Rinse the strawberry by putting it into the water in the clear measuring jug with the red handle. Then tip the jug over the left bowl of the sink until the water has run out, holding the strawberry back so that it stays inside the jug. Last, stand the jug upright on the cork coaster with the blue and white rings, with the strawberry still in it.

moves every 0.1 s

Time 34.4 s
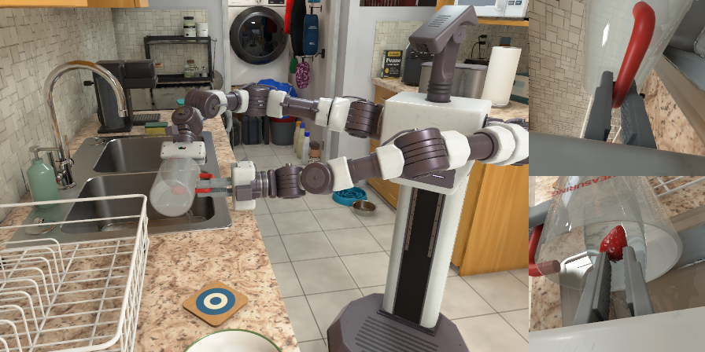C523 R450605472502551414400500497017e495570580 L459597460401500485500600505011e589572456

R503499499496502500500 L502494500490502501500e499500503
R503500499496503500500 L502494501489503501500e500501502
R504500498495504500500 L503493501488504501500
R504500498495505500500 L503492501487505501500
R504499498495505500500 L503492501487505501500
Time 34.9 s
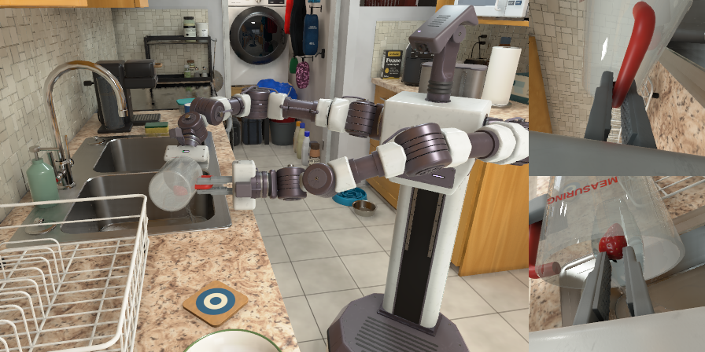C523 R450606471497544410400500503017e496573584 L459594461400498491499599486011e589570455

R505498498495505500500 L503492501487504501500
R505499499495504500500 L503494502489504501500
R504498499496504501500 L503494502491504501500
R503498500497503501500 L503495501493504501500
R503498499498503500500 L503496501
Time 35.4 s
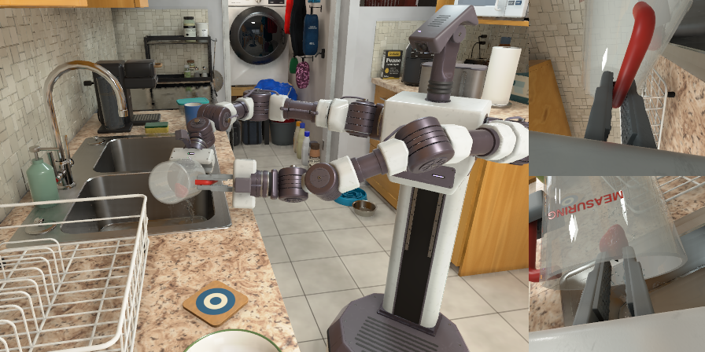C523 R452605470491538408400500510017e497576588 L460592461400496499496595468011e590567455

L503497500497501500500
hold
hold
hold
hold
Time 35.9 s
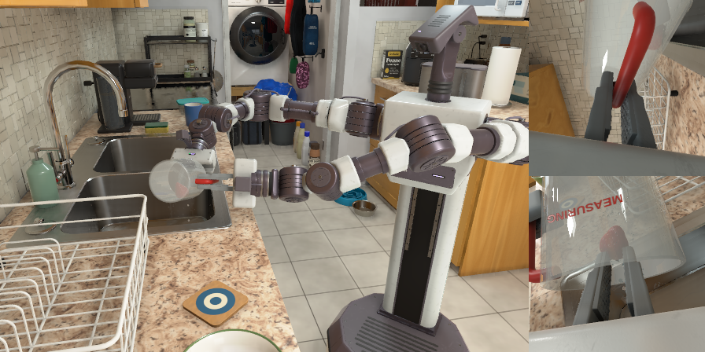C523 R452605470490537408401500511017e497576589 L460592461400496500496594466011e590567455

hold
hold
hold
hold
hold
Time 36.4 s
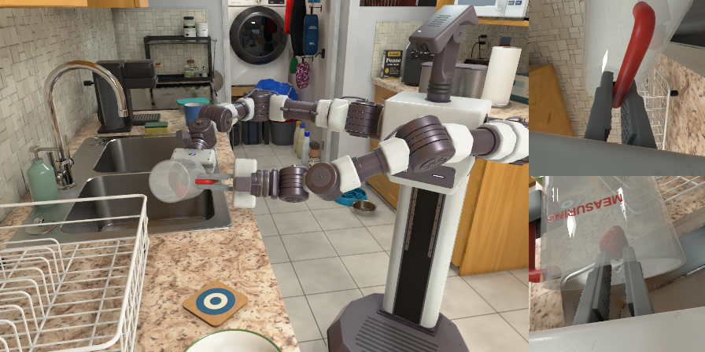C523 R452605470490537408401500511017e497576589 L460592461400496500496594466011e590567455

hold
R501498501500499501500 L502500500502499501500
R501499501501498500500 L502501500505498501500
R499499502504496500500 L501503500509496500500
R498499502505494500500 L500504500513495499500
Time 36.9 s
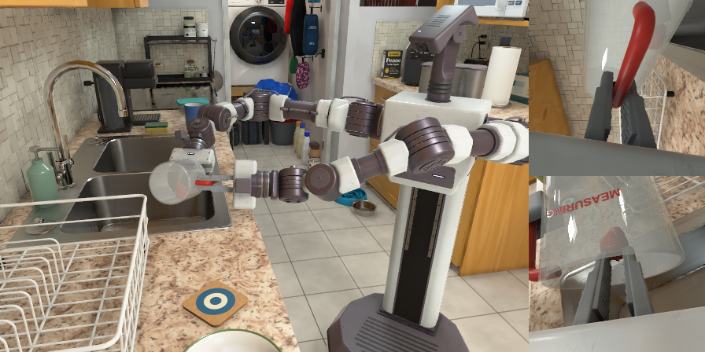C523 R451606470492539408400500509017e497576588 L460593461400496497497596471011e590568455

R498498503506493500500 L500506500516494499500
R498499504507493500500 L501507499518493500500
R499496505508494500500 L502507500520494501500
R499494508509495500500 L502506501521495501500
R499490513508496501500 L503505501520496501500
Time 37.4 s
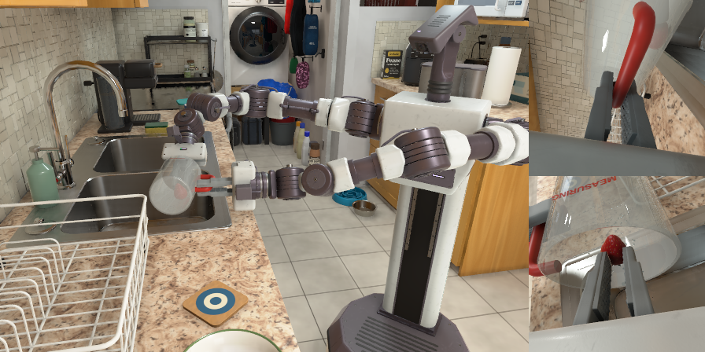C523 R450605473502550413400500498017e495571581 L459597460401500486499600502011e589573455

R499486519508496501500 L503504501520496501500
R500482525508497500500 L503504501520497501500
R500479528508497500500 L503502501521497502500
R500477529507498501500 L505502498520497502500
R499475529506498501500 L507500496520497502500
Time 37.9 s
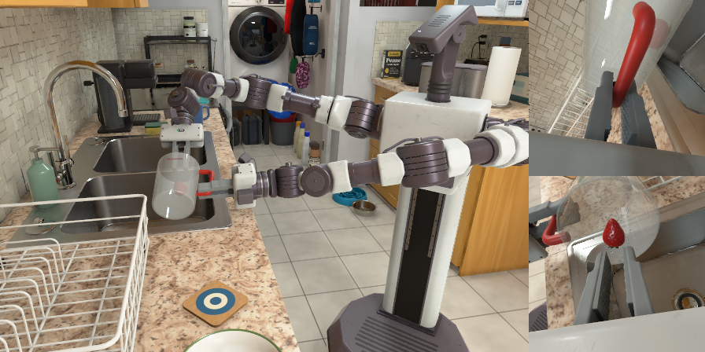C523 R448597484506560420400500492017e496562579 L460599461402504481496593536011e590578453

R500473528505499500500 L511498492520498503500
R500472527 L513495489520498504500
R500473524 L515494485520497504500
R500475521 L516493485520497504500
R500481516 L516494484520497504500
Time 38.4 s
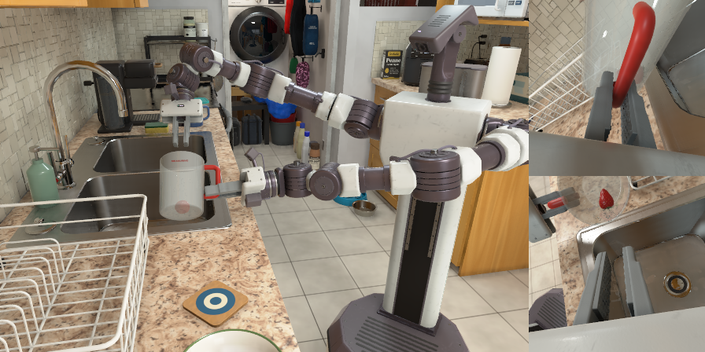C523 R447584497507563423400500492017e498553578 L465598455403506478490575565011e595582445

R502487510 L516494483520497505500
R502494505 L516495478520496505500
L517497473520497504500
L518499464520497504500
L520501457520497504500
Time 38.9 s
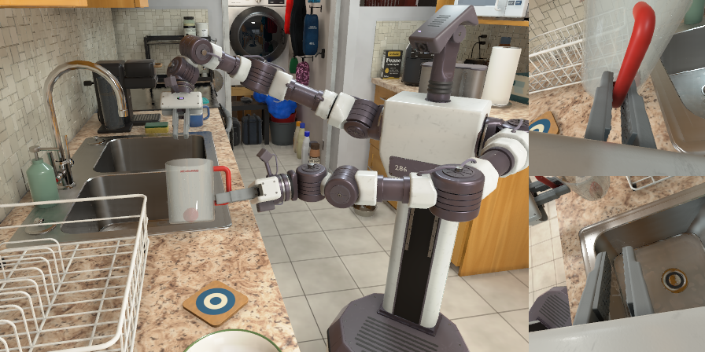C523 R447581500507563423400500492017e499550577 L473597443404508475482548586011e603587436

L520503451520496505500
L520504449520497504500
L520504448520497504500
L520504448520497504500
L520505451517497504500
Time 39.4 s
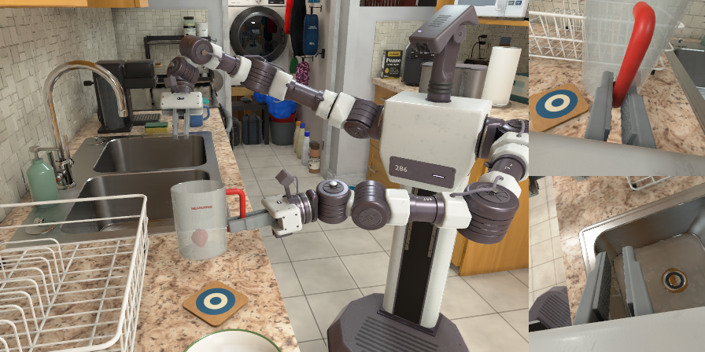C523 R447581499507563423400500492017e499550577 L482599418404511473475515596011e615594427

L519506453513497503500
L517506458509498502500
L514507465505499501500
L511504475
L508502485
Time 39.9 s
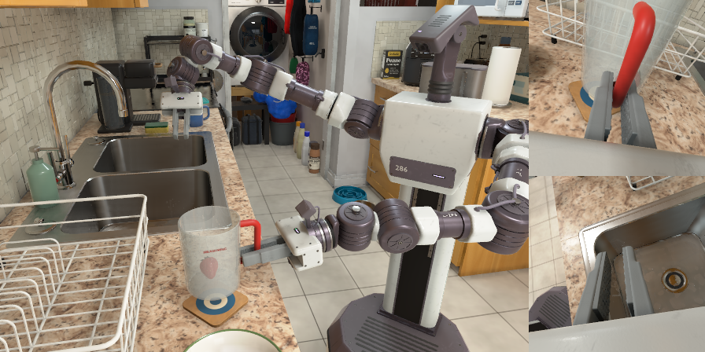C523 R447581499507563423400500492017e499550577 L489603398405513472472500596011e621596423

L505500494
L503499498
hold
hold
hold
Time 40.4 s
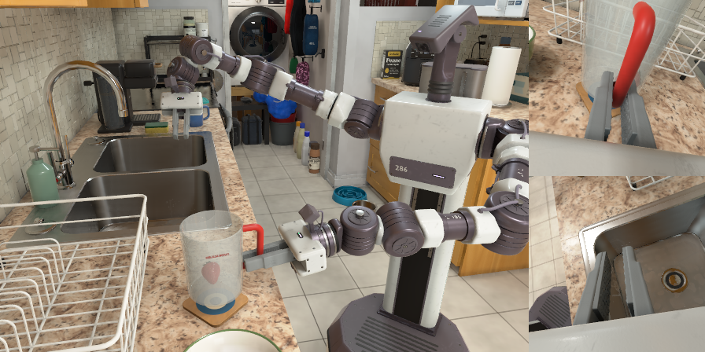C523 R447581500507563423400500492017e499550577 L489603397405513472472500596011e622596423

hold
hold
L501498501
hold
L501498501
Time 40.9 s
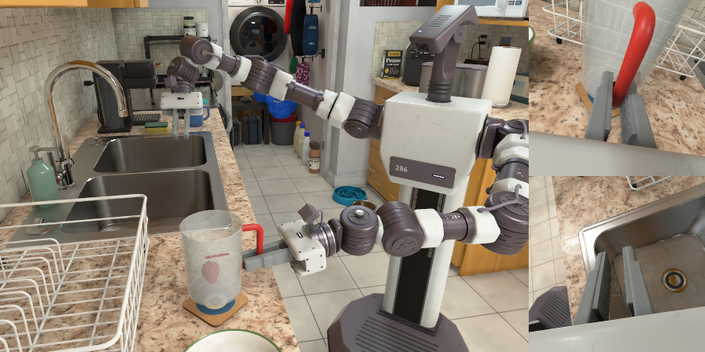C523 R447581500507563423400500492017e499550577 L489603397405512472472500596011e622596423

hold
hold
hold
hold
hold
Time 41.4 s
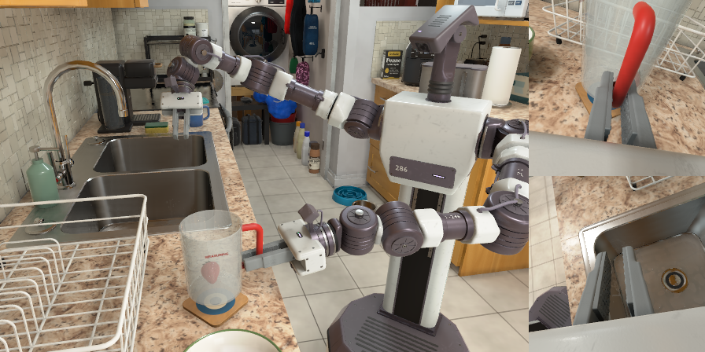C523 R447581500507563423400500492017e499550577 L489603397405512472472500596011e622596423

hold
hold
hold
hold
hold
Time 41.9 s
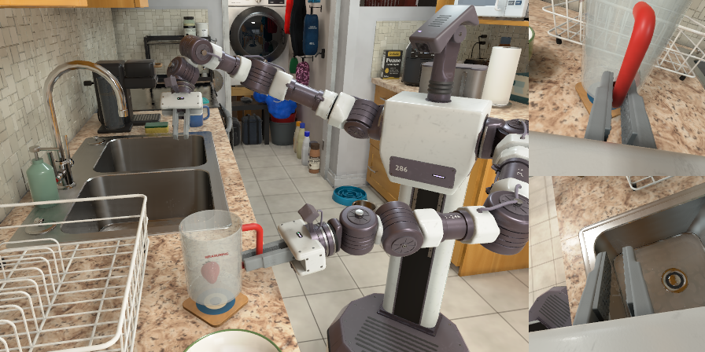C523 R447581500507563423400500492017e499550577 L489603397405512472472500596011e622596423

hold
hold
hold
hold
hold
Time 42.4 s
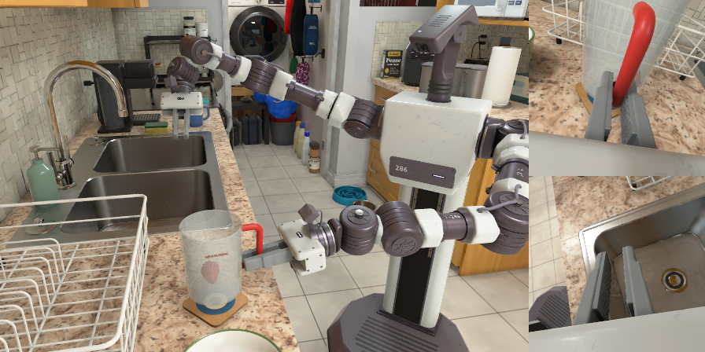C523 R447581500507563423400500492017e499550577 L489603397405512472472500596011e622596423

hold
L502501501
L502504501
L502508500
L502510500
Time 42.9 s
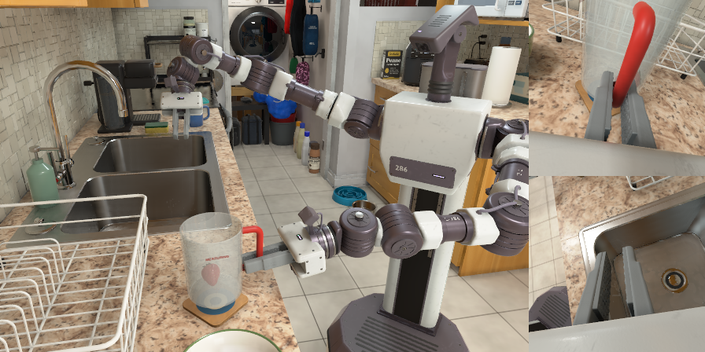C523 R447581500507563423400500492017e499550577 L489605397405512472472500596011e622597423

L502512500
L502511501
L502507501
L502503501500500501535
hold
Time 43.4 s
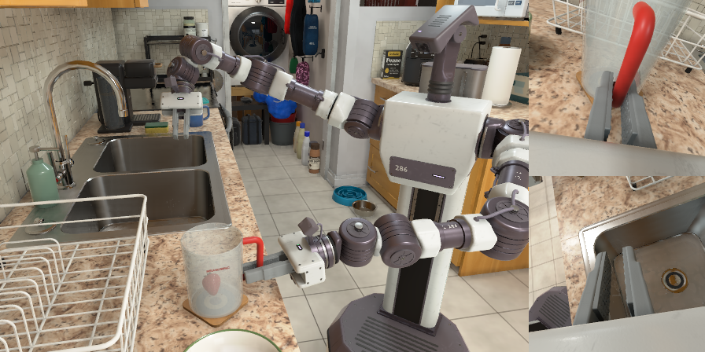C523 R447581500507563423400500492017e499550577 L489610397405512472472500596013e622600424

L502500500500500500500
hold
hold
hold
hold
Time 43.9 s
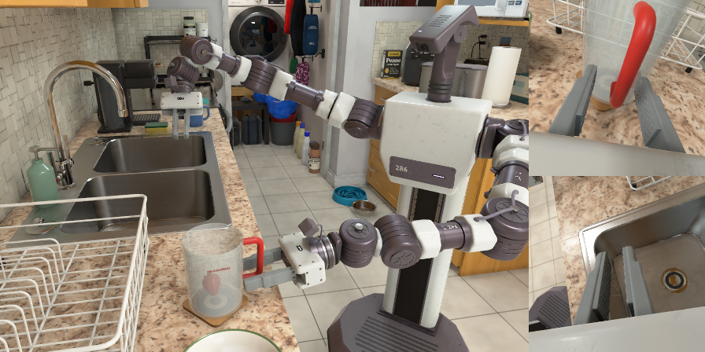C523 R447581500507563423400500492017e499550577 L489610397405512472472500596046e622600424

hold
L506498502
L511498504
L521496506
L529493508e526508489
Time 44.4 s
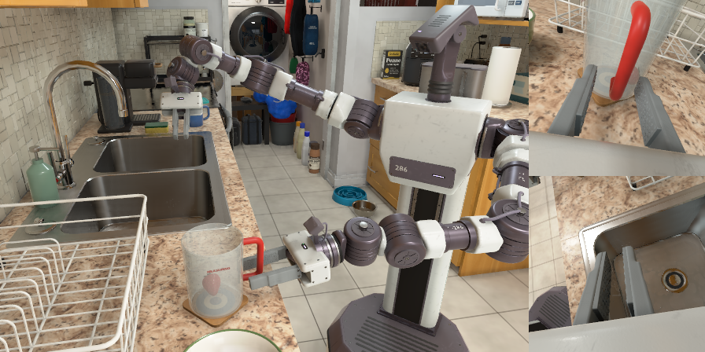C523 R447581500507563423400500492017e499550577 L493610398405512472472500596046e626601422

L538489510e534504485
L541486512e537501485
L540484512
L533485511
L524488507
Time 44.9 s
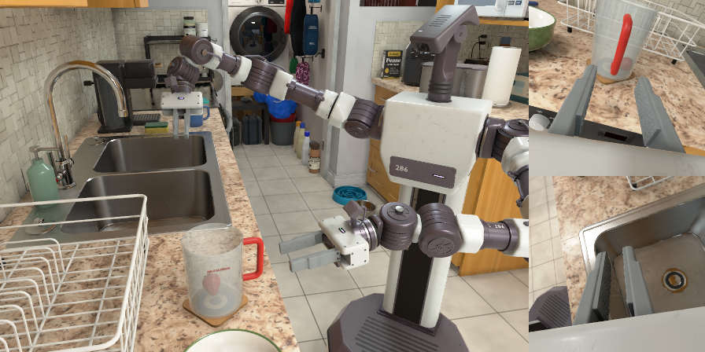C523 R447581500507563423400500492017e499550577 L511604403405512472471500596046e643601415

L515492504
L508496502
hold
L502498501
hold
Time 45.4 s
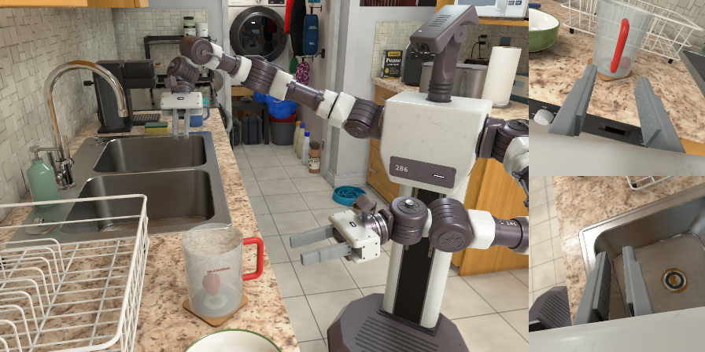C523 R447581499507563423400500492017e499550576 L514602404405512472472500596046e646600414

hold
hold
hold
hold
hold
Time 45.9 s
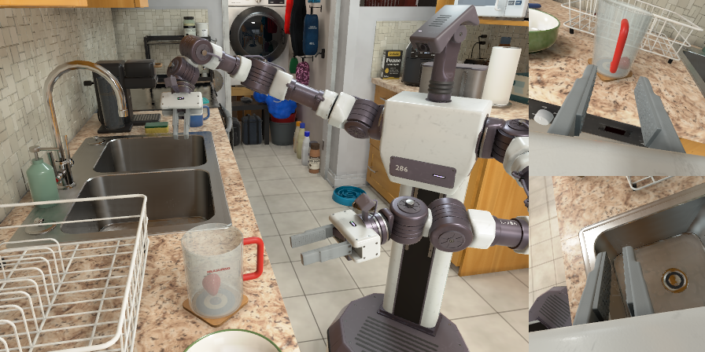C523 R447581499507563423400500492017e499550576 L515602404405512472472500596046e646600414

hold
hold
hold
hold
hold
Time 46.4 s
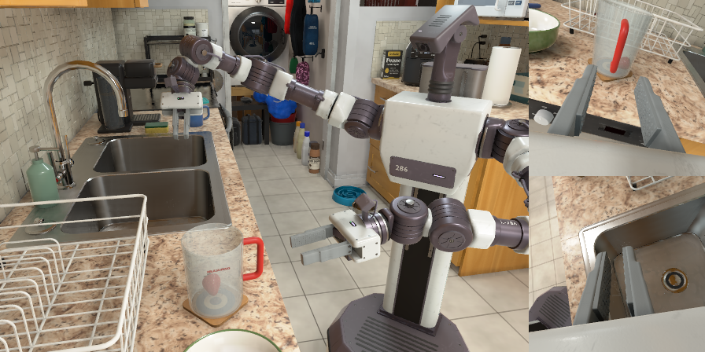C523 R447581500507563423400500492017e499550576 L515602404405512472472500596046e646600414

hold
hold
hold
hold
hold
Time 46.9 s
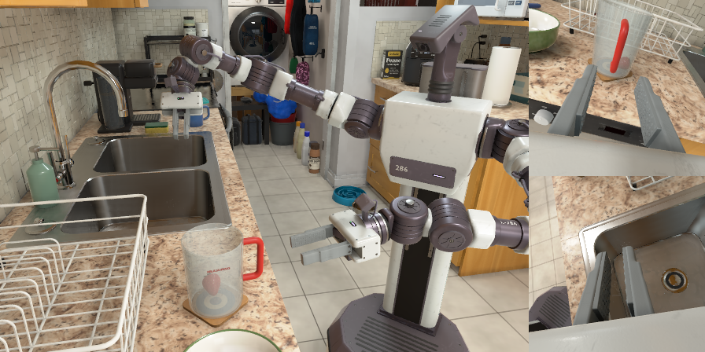C523 R447581500507563423400500492017e499550576 L514602404405512472472500596046e646600414

done
